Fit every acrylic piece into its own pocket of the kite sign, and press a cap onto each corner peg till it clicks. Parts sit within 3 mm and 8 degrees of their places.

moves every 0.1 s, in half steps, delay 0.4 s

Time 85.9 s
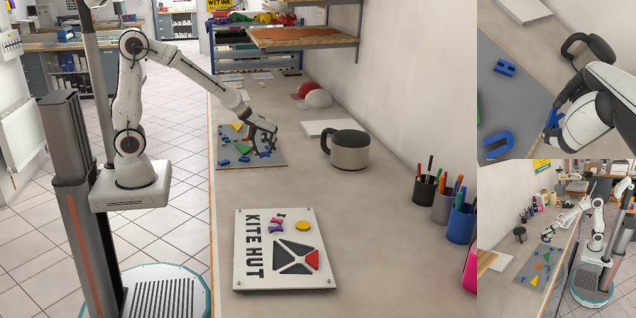C526 R524672627501600501598498522025t521533676i522595678m509564589r486561579l469559572e411550595

R479502358498510500500
R479502360496510502500
R479504360496510502500
R479504358496510502500
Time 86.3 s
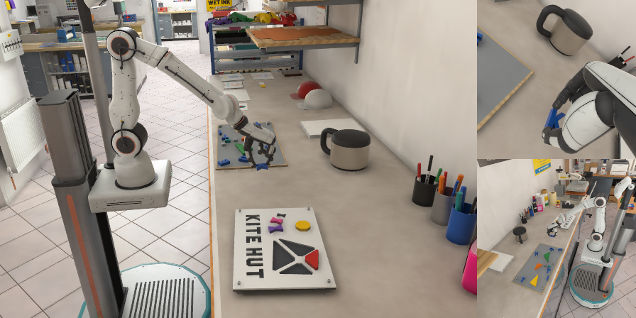C526 R520672601501600501599499515025t521533676i522595678m509564589r486561579l469559572e403549591

R477504360496510502500
R479502360496510502500
R479506366498510502500
R481510378498510500500
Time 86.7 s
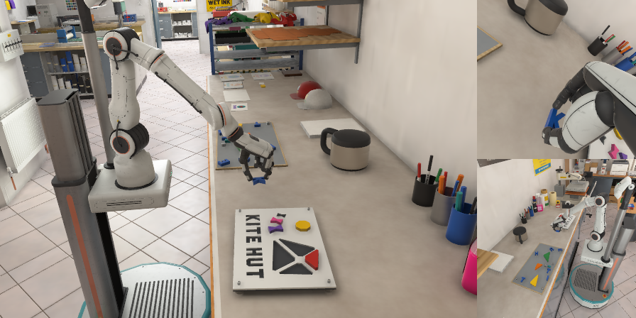C526 R516672568501600501600499508025t521533676i522595678m509564589r486561579l469559572e403548588

R484514400496508500500
R488514422496506502500
R493516450
R495514472
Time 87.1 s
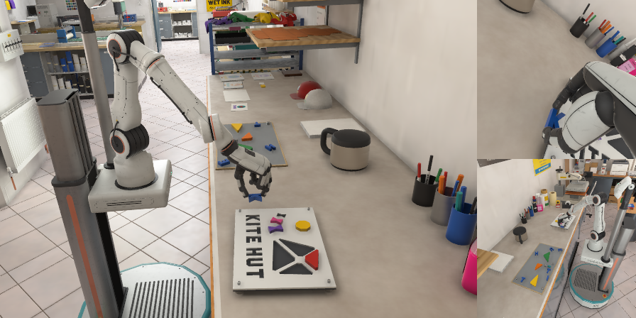C526 R512673543501600501600499501025t521533676i522595678m509564589r486561579l469559572e407549582

R498508490
hold
hold
hold
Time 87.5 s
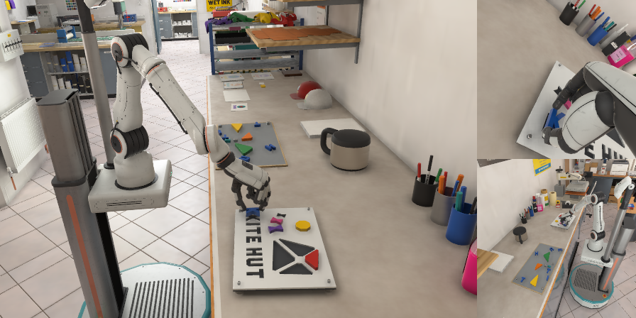C526 R509676525500600501600500497025t521533676i522595678m509564589r486561579l469559572e412551575

hold
hold
R498500504
hold
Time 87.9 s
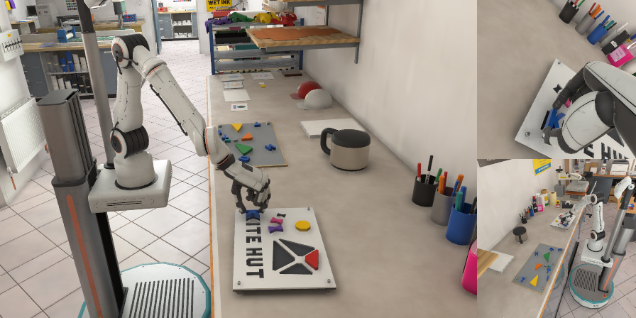C526 R509677524500600500600500497025t521533676i522595678m509564589r486561579l469559572e413552574

hold
hold
R500500502
R500504504
R500506502
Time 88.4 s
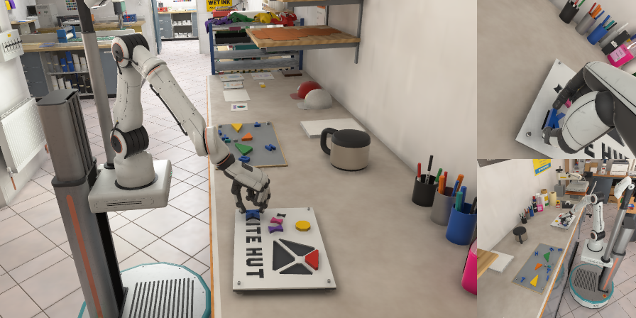C526 R509677525500600500600500497025t521533676i522595678m509564589r486561579l469559572e413552575

R500506502
R500506500
R498506502
hold
R498502502
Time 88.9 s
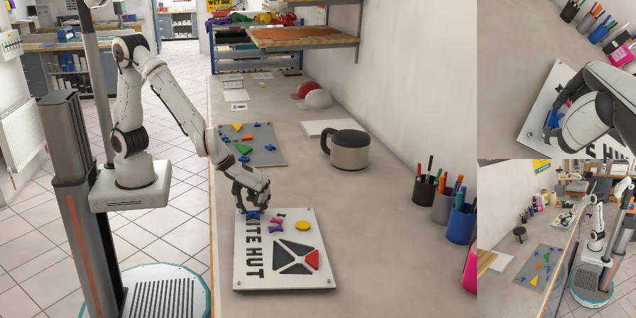C526 R509678525500600500600500497025t521533676i522595678m509564589r486561579l469559572e413552574

hold
hold
hold
R500500500t501505499i501495499
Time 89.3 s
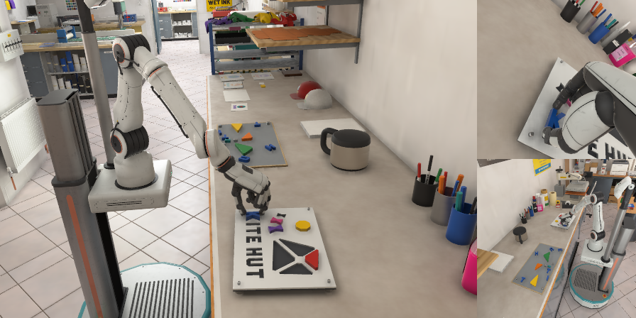C526 R509680525500600500600500497025t521533676i522595678m509564589r486561579l469559572e414552574

Rt500499500i500499500
R500498502i500501500
R498494502t500499500i500502500
Rt500499500i500503500
Rt500497500i500503500
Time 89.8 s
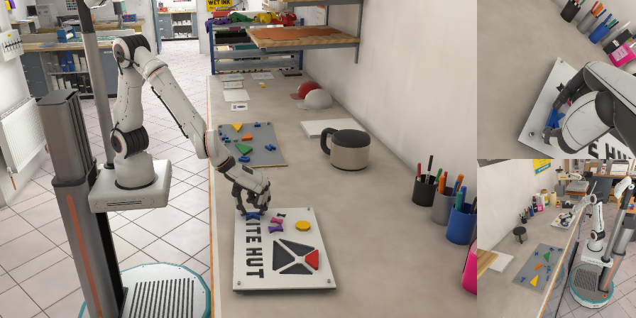C526 R510680525500600500600500497026t521533676i522595678m509564589r486561579l469559572e414552574

Rt500495500i500508500m500498506r500498505l501498505
Rt501497500m500497510
Rm500497511r500496506l501498508
R500494504t501504500i500497500m499500511r500498510l501498509
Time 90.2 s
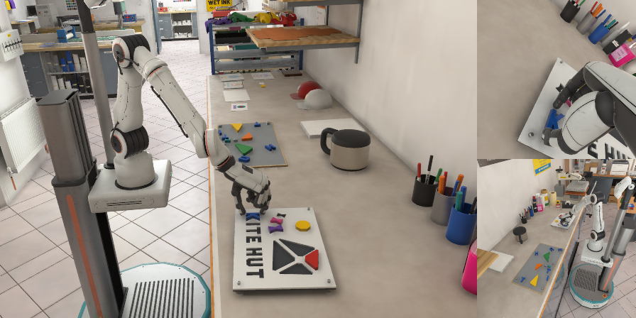C526 R509679525500600500600500497029t521531677i522598678m509564589r486561579l469559572e414552574

R498484514t500508499i500492499m500501505r500499507l501499505
R497476534500496500500t500503500i500497500m500501504r500500506l500500504
R496472568500484500500l500500501
R494474598500474500500
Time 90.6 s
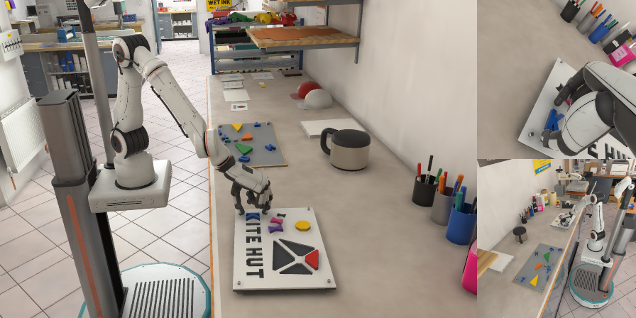C526 R509679525500600500600500497034t521528677i522605678m509560600r486557586l470556579e414552574

R493482618500468500500
R493490624502466500500t500499500
R495494628502464500500
R495498628502464500500
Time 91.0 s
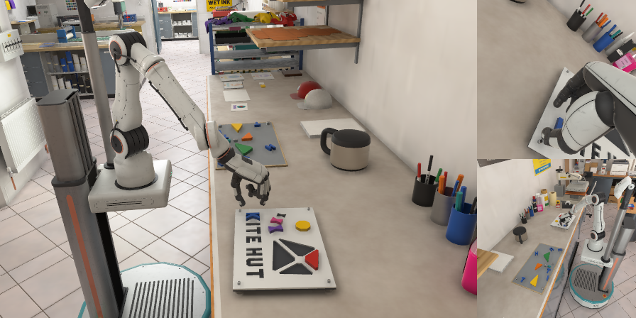C526 R509675533500600500600500502028t521532676i522601678m509561605r486557594l469556585e410550578

R493500626504464500500
R493500626504464500500
R493498626504464500500
R493498628504464502500
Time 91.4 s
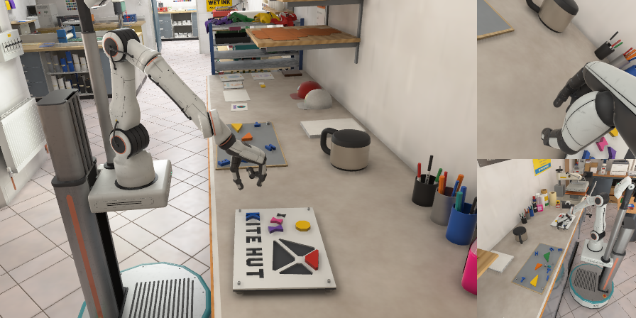C526 R508672562501600498596500530029t521531676i522602678m509561605r486557594l470556585e403549586

R493500626504464500500
R493500626504464500500
R493502626504464500500
R493504622504466500500
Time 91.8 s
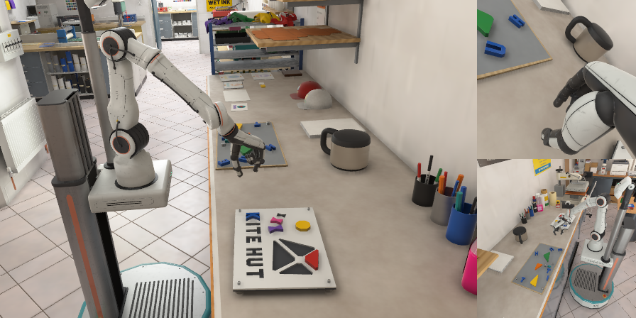C526 R507672586501600498586500551029t521531676i522602678m509561605r486557594l470556585e400548589

R493508620504468500500
R492512608504470500500
R496516586506474500500
R497518562506482500500
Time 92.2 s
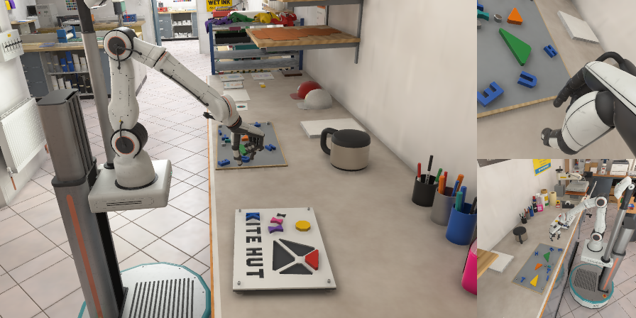C526 R505673616500600498567501574029t521531676i522602678m509561605r486557594l470556585e402548590

R499518536
R498514516504498500500
R498506504
hold
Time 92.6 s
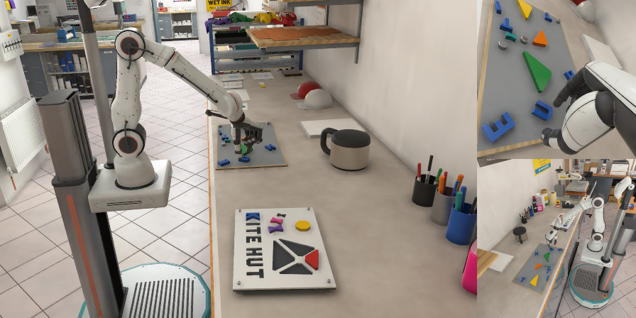C526 R504676637500600499550501587029t521531676i522602678m509561605r486557594l470556585e409549593

hold
hold
hold
hold
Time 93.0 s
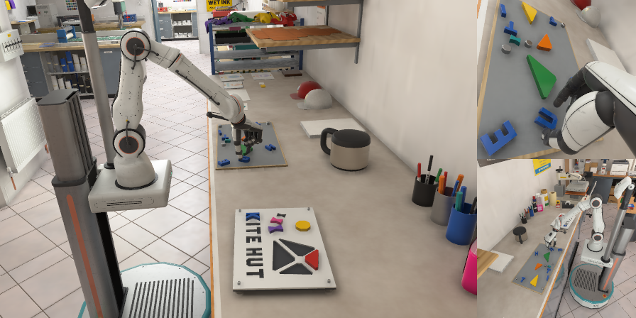C526 R504678641500600500548500588029t521531676i522602678m509561605r486557594l470556585e413550594

hold
R500514498t500504500i500495500
R500528498t500505500
R498524498i500495500
R498510498t500504500i500495500
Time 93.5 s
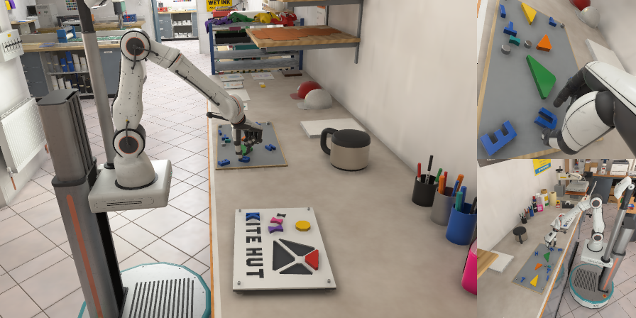C526 R504678641500600500548500588029t521531676i522602678m509561605r486557594l470556585e413550594

Rt500503500i500495500
R500500500t500504500i500494500
Rt500504500i500494500
Rt500504500i500494500
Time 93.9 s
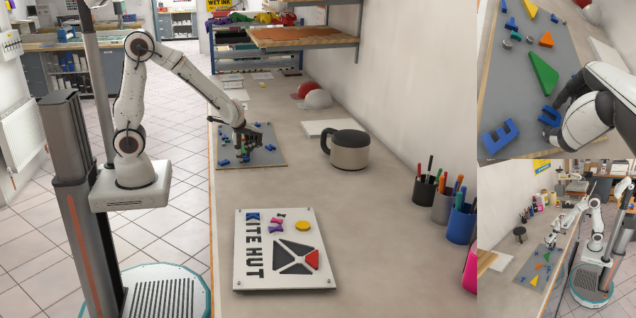C526 R504683641500600500548500588023t522535676i522597678m509561605r486557594l470556585e416551595

Rt500501500i500497499
Rt500505499i500494498m500500498r500501498l501500498
R498500498t500509498i501490497m500499495r500500496l501501496
Rt500510497r500500496
Rt501511497i502489497m500500495r500500496l501501496
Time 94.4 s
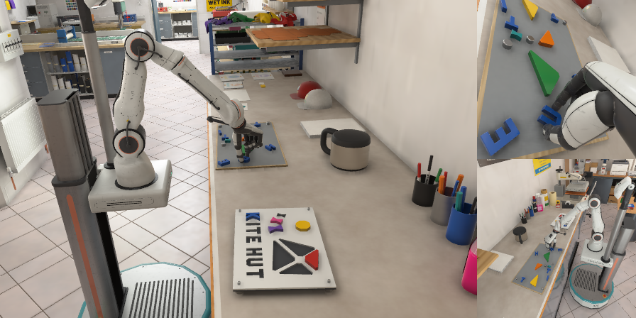C526 R504683641500600500548500588016t522539677i522591679m509561605r486557594l470556585e416551595

Rm500500495r500500496l501501497
R498490494i501489497r500500496l500501497
R500476488m500500496r500501496l500500497
R499464464500512500500m500500496r499501496l500501497
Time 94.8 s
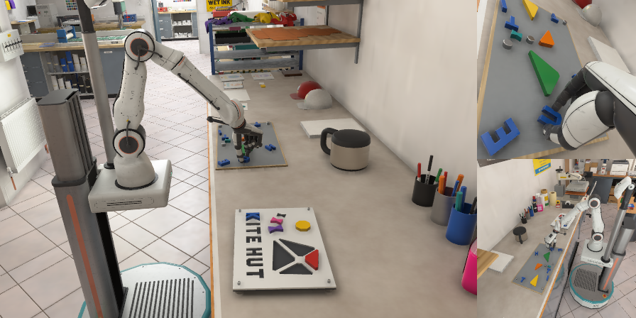C526 R504683641500600500548500588015t521539677i522590678m509561601r486557590l470556581e416551595

R500454426500532500500
R500458394500548500500m500500496r499501496l500501497
R501470374500556500500
R501484364498560500500m500501497r500502498l500501498
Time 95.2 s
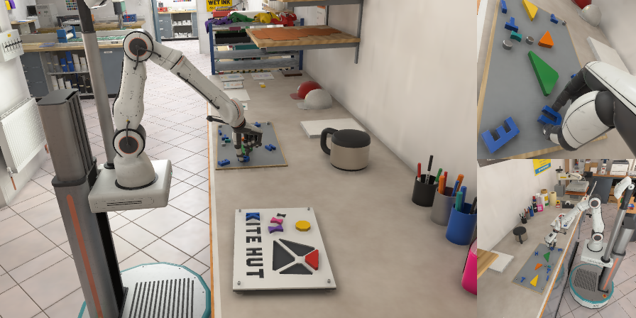C526 R504681640500600501548499588014t522539676i522589678m509561596r486557586l470557577e414550594

R503494364498560502500
R503500362496560502500m500502499r500502499
R503502360496560502500
R501502360496560500500
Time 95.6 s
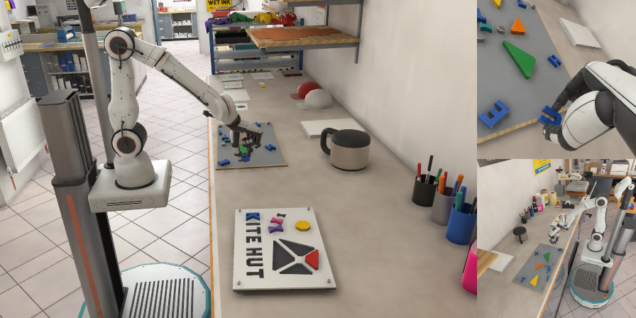C526 R504673620501600502573498568015t522539676i522590678m510561591r486558581l469559573e400548591

R501500362494558500500
R501502366494556502500
R503502372494554502500
R501502382494550500500
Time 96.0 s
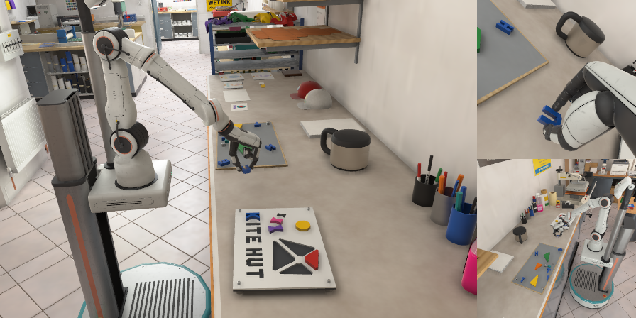C526 R505672591500600503596499529016t522540676i522590678m510563589r486560580l469560573e393548591

R502500392496546500500
R500502406496540500500
R502502410494538500500
R500502412496538502500
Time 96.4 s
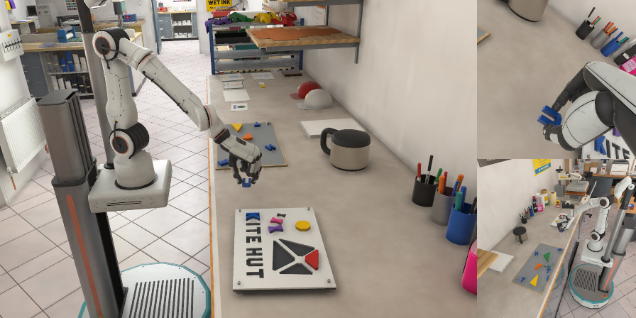C526 R505672566500600503600500493016t522540676i522590678m510563589r486560580l469560573e394548591

R500500408496538502500
R500500404496540500500
R500498402496540500500
R500498392496546502500
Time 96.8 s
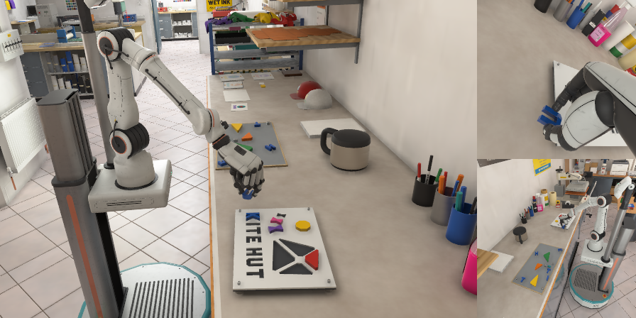C526 R506672542501600502591500458016t522540676i522590678m510563589r486560580l469560573e398548589

R501496376496554502500
R503496364496558500500
R503498362496560500500
R503502364496558502500
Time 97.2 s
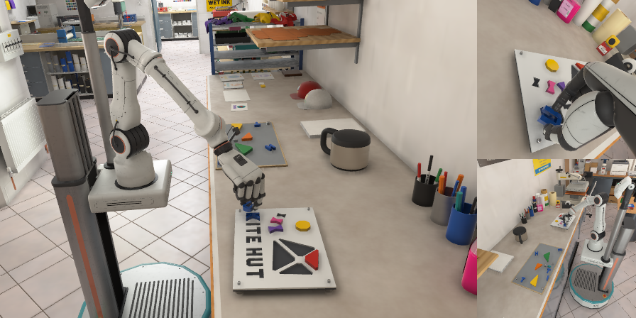C526 R506673523501600502575500434016t522540676i522590678m510563589r486560580l469560573e405549584

R503504370496556502500t500511498r499501499
R501510388494550502500
R500514408494542502500
R501516438494528500500
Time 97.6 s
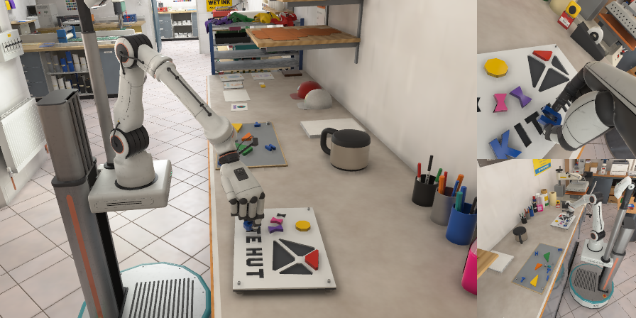C526 R507673495501600502542502409016t522540676i522590678m510563589r486560580l469560573e417553574

R501514464496514500500
R500510486
R498504496
hold
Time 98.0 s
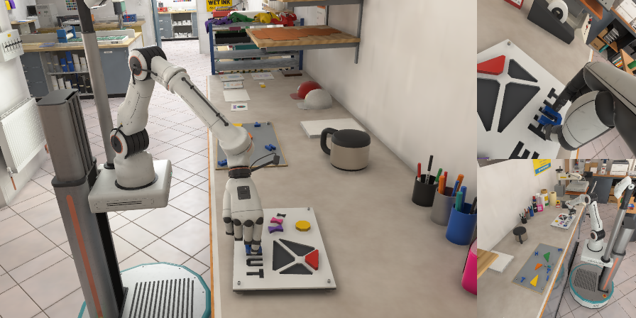C526 R507674473500600502509502400016t521540677i522590678m510563589r485561580l469560572e430561561

hold
R500498502498500500500
hold
hold
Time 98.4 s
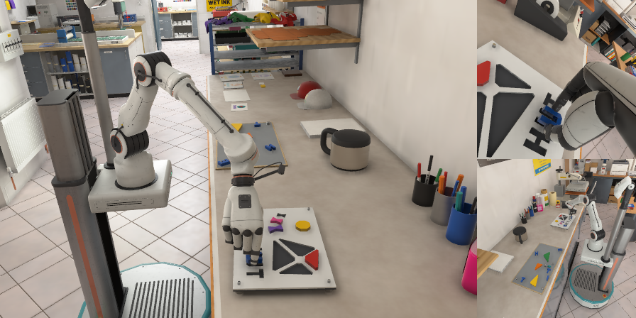C526 R507677465500600501500501400016t521540677i522590678m510563589r485561579l469560572e433564558

R500500502
R502502500500502500500
R502504498
R500506500500502500500
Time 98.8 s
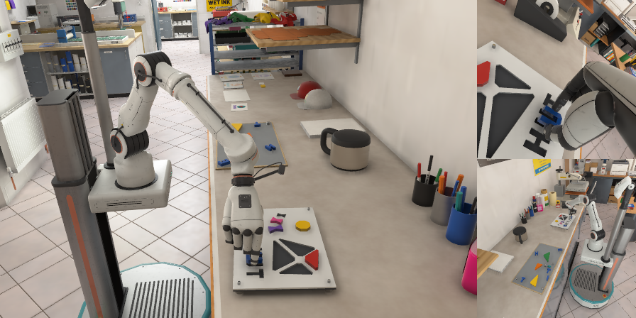C526 R508677465500600500500500400016t521540677i522590678m510563589r485561579l469560572e433564558

R498506502
R498506502
R498504502
hold
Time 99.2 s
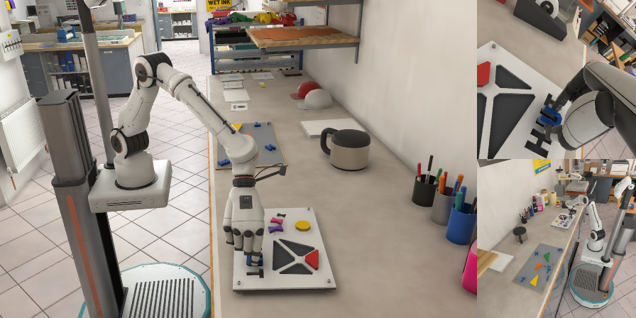C526 R508678465500600500499500400016t521540677i522590678m510563589r485561579l469560572e434565557

R498502500
hold
hold
R498498500
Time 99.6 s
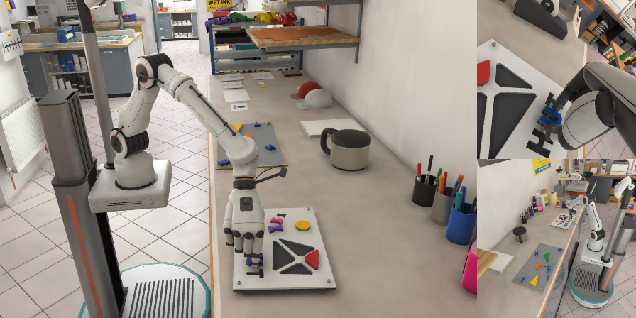C526 R508680465500600500498500400016t521539677i522590678m510563589r485561579l469560572e434565557

R498494500
R498494500
R498496502
R498500502
R498504502
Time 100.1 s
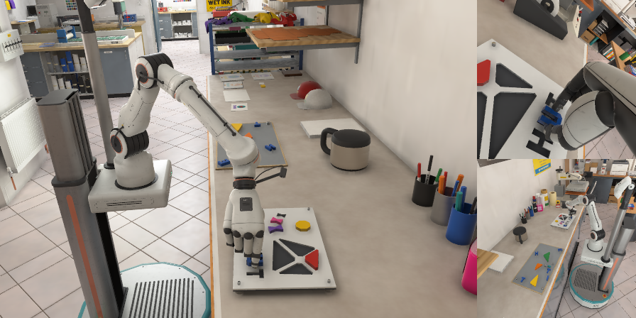C526 R508680465500600500498500400016t521539677i522589678m510563589r485561579l469560572e434565557

R498504502
hold
hold
R498500502
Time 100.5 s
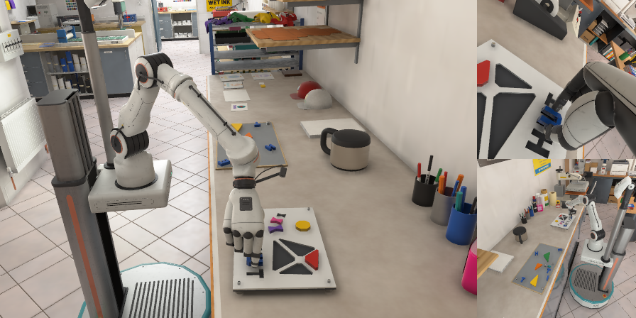C526 R508679465500600500498500400016t521539677i522590678m510563589r485561579l469560572e434565557

R498496502
R498494502
R498496504
R498500504
R498504502
R498504502
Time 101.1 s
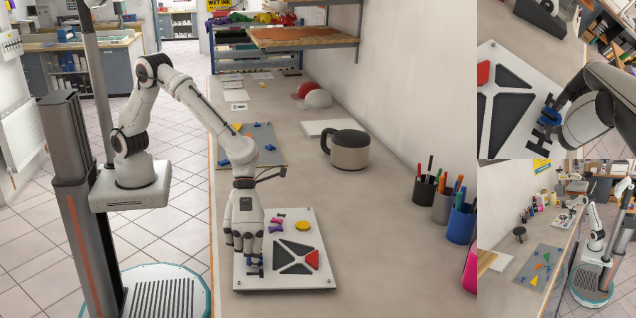C526 R508679465500600500498500400016t521539677i522590678m510563589r485561579l469560572e434565557

hold
hold
R498500502t501506499i501495499
Rt500499500i500499500
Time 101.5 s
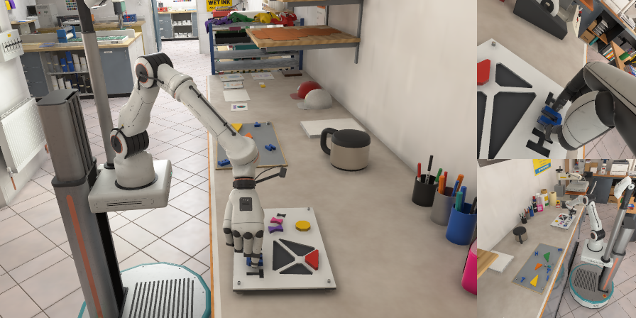C526 R508680465500600500498500400016t521539677i522590678m510563589r485561579l469560572e434565557

R498498502i500501500
R498496500t500499500i500502500
R498494500t500499500i500503500
Rt500498500i500503500
Rt500494500i499508500m500498504r500500504l501497503
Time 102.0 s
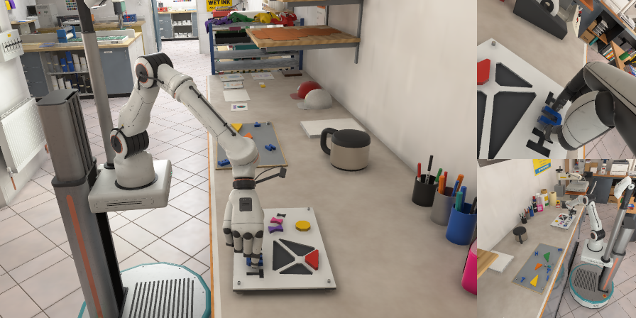C526 R508680465500600500498500400016t521539677i522590678m510563589r485561579l469560572e434565557

Rt501496500m500496506r500499506l500498504
Ri500504500m499501510r501495507l501497508
Rm499500509r500498507l501499505
R498498504t500501500m499501507r500501505
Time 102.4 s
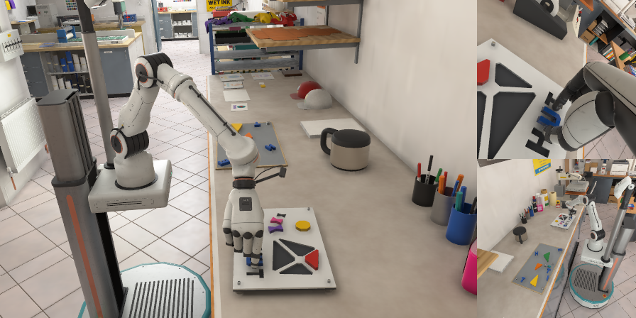C526 R508679465500600500498500400020t521537677i522593678m510564589r485561579l469560572e434565557

Rm500499505r500501505l501500502
Rm500500503r500500503l500500502
Rm500501503l500500502
Rr500499502l500500502
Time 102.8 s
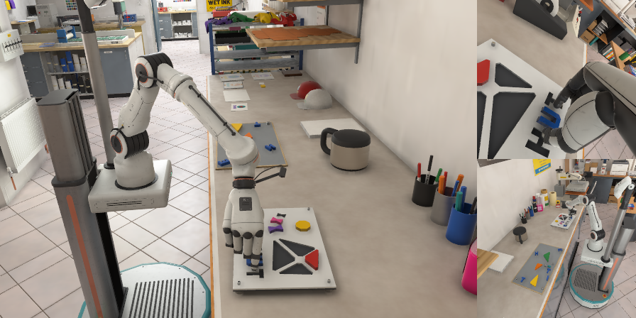C526 R508679465500600500498500400027t522533677i521600678m509562600r486557588l469556580e434565557

Rl501500502
R498490508t500495500i500504500
R496480520t500491500i500508500
R491472546500506500500l500499501
R486470580500514500500
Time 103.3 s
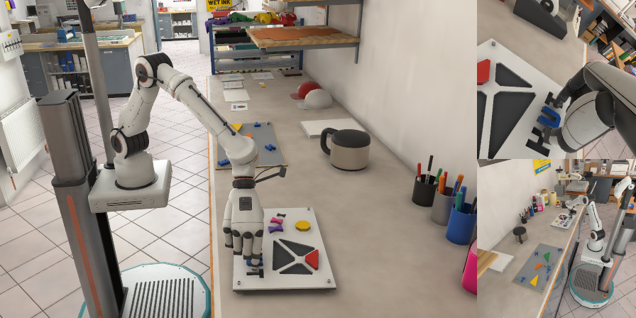C526 R508679466500600500498500400026t522534677i522600678m509562605r486558593l469556583e434565557

R482474610500518500500
R479482629500520500500l501500500
R477492639502522502500
R477498637504522502500
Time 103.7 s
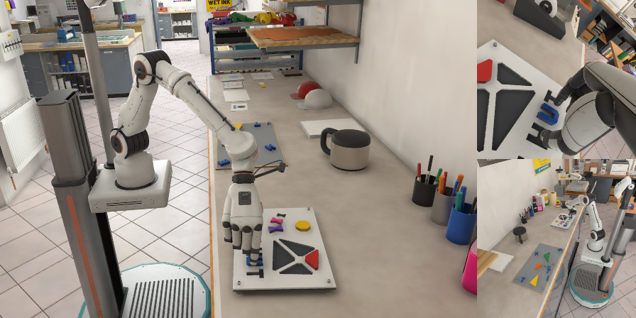C526 R507676470500600500496500400037t521526677i522607678m509562606r486557594l470556584e432562561

R477500637504522502500
R477500637504522502500
R477500637504522502500
R477502639506524502500
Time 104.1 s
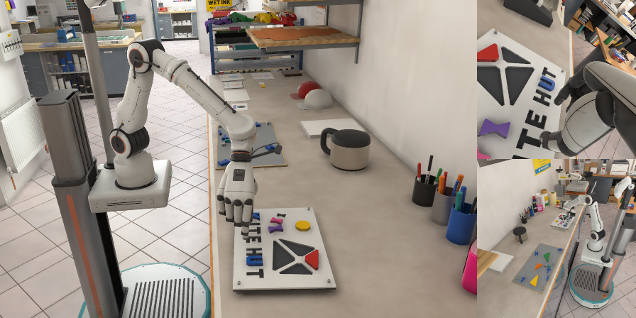C526 R503672496501600498482498402039t522525677i522608678m509562606r486557594l470555585e425555574

R477502639506524504500
R477502637504522504500
R479502637504522502500
R477502639506522502500
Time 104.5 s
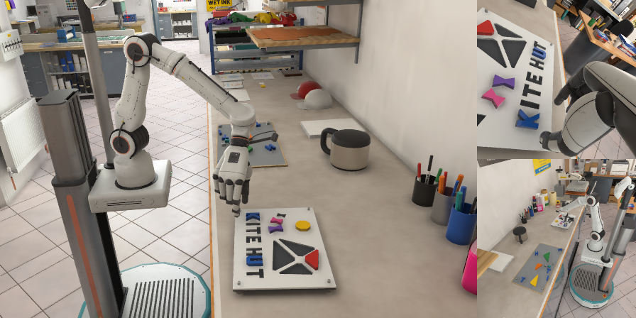C526 R499672521501600498468498405039t522525677i522608678m509562606r486557594l470555585e420552583

R477502639506522502500
R477500637506522502500
R477500637506522502500
R479500635506522502500
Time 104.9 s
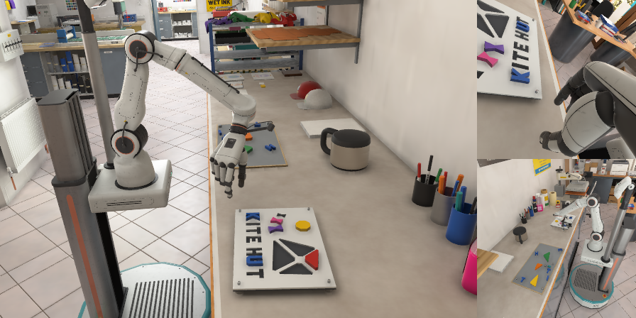C526 R494672554501600497450498414039t522525677i522608678m509562606r486557594l470555585e419552590

R479502635506524502500
R477502637506524502500
R477504635506522502500
R479508625506520500500
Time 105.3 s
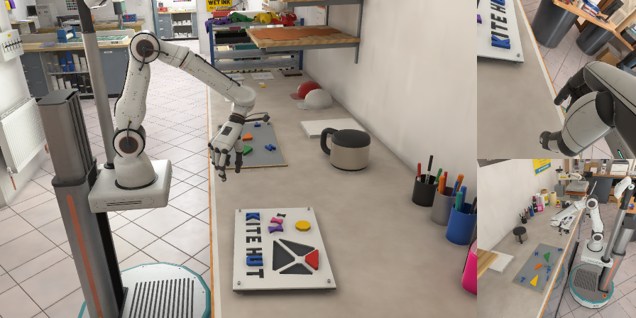C526 R489672584501600497436498423039t522524677i522608678m509562606r486557594l470555585e421552596

R482514610506518500500
R486518586504514502500
R489520562504510502500
R493520534506506500500
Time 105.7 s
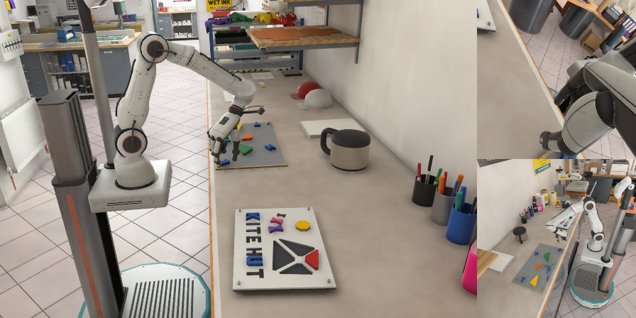C526 R484672613500600498424499435039t522525677i522608678m509562606r486557594l470555585e426555604

R496512514
hold
hold
hold
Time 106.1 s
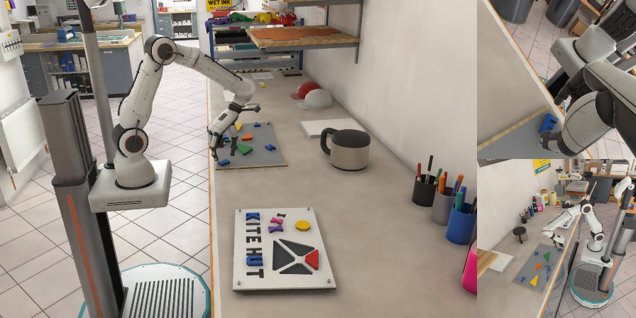C526 R481676633499600497417498444039t522525677i522608678m509562606r486557594l470555585e430559612

hold
hold
R500500496
hold
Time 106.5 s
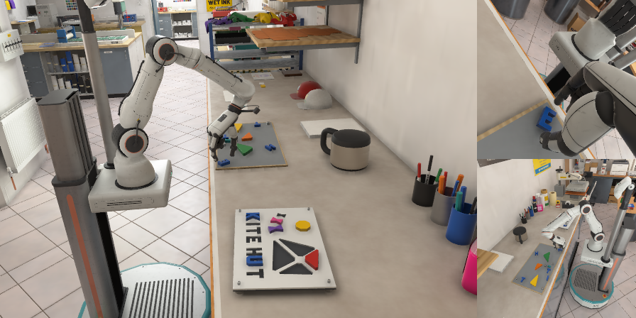C526 R481678635500600500417500445039t522525677i522608678m509562606r486557594l470555585e431559613

R498500496
hold
hold
R500514498t500504500i500496500
R500526496t500506500i500494500
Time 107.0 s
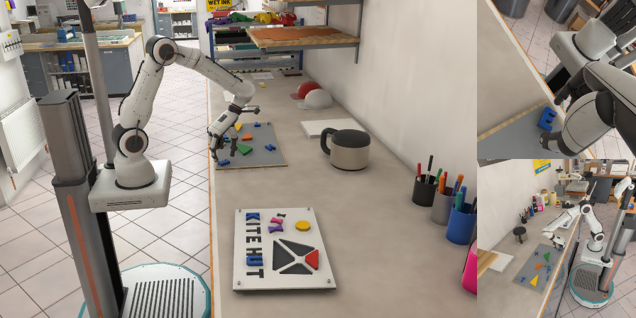C526 R481678635500600500417500445039t522525677i522608678m509562606r486557594l470555585e431559612

R498524496t500506500
R500510498t500506500i500494500
R498502498t500505500i500494500
Rt500505500i500494500
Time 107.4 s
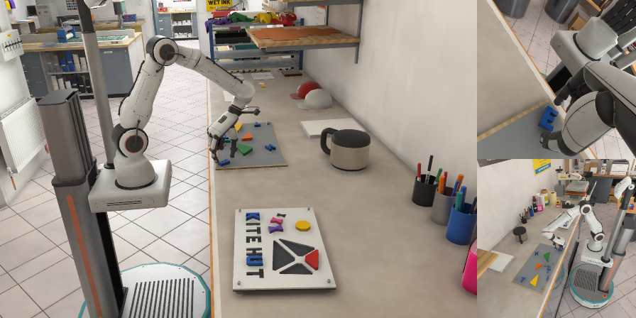C526 R481680634500600500417500445036t522526677i522606678m509562606r486557594l470555585e431559613

Rt500505500i499494500
Rt500502499i500496499m500500499r500500499
Rt500506498i500493498m500500497r500500497l500501498
Rt500510497i501490497m500499495r500500496l501500496
